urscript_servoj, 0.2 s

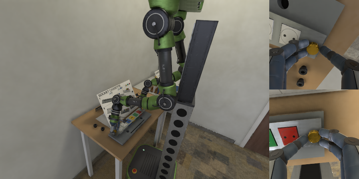R joints -25 -33 104 38 -53 108, 217 -101 868, -1 -4 -100, -19 -98 4, 21, tips 0 -20 145, 12 18 146, -12 17 146. L joints -4 -22 98 -38 -85 -73, 290 270 867, 1 -3 -100, -11 99 -3, 22, tips 0 19 144, 12 -19 146, -12 -20 146. Torso joints 834. Base. Camera -80 851 1568, 34 -82 -46, -91 -41 6
servoj([-0.4442, -0.5752, 1.8139, 0.6620, -0.9264, 1.8828]) # right
rq_move(213) # right
set_thumb([0.000, -0.020, 0.145]) # right
set_index([0.012, 0.018, 0.146]) # right
set_middle([-0.012, 0.017, 0.146]) # right
servoj([-0.0688, -0.3862, 1.7052, -0.6605, -1.4760, -1.2693]) # left
rq_move(211) # left
set_thumb([0.000, 0.019, 0.144]) # left
set_index([0.012, -0.019, 0.146]) # left
set_middle([-0.012, -0.020, 0.146]) # left
set_torso([0.834])
set_base([0.000, 0.000, 0.0000])

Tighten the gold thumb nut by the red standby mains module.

servoj([-0.3680, -0.4902, 1.7696, 0.6823, -1.3630, 1.3618]) # right
rq_move(212) # right
set_thumb([0.000, -0.020, 0.144]) # right
set_middle([-0.012, 0.018, 0.146]) # right
servoj([-0.0039, -0.2970, 1.6411, -0.5029, -1.7946, -0.8531]) # left
rq_move(221) # left
set_thumb([0.000, 0.018, 0.146]) # left
set_index([0.012, -0.015, 0.147]) # left
set_middle([-0.012, -0.016, 0.147]) # left
